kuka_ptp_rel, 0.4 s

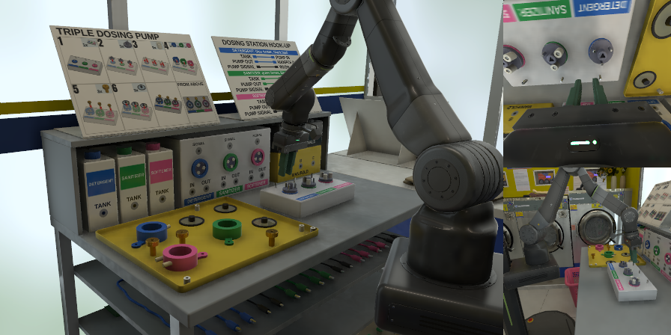R joints 32 45 79 3 46 -15, 516 -354 102, 16 -6 -99, 33 94 0, 21. Torso joints 468. Base. Camera 93 826 418, 40 -88 -24, -91 -42 1

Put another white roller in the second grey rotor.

PTP_REL {A1 -9.27, A2 2.75, A3 -2.85, A4 -2.34, A5 -0.10, A6 11.31}
